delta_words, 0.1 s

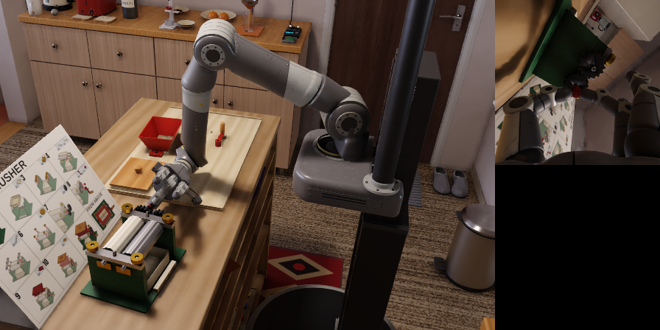R -219 777 1014, -29 -1 -96, 54 -83 -15, 13, tips 0 -22 157, 30 95 176, 0 14 160, -30 94 177. Base. Camera 877, 2 53 85, 100 -4 0

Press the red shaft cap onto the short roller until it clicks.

R right 0 tipaway 0 close 13t500505498i500501500m500491496r500501500 B500500500
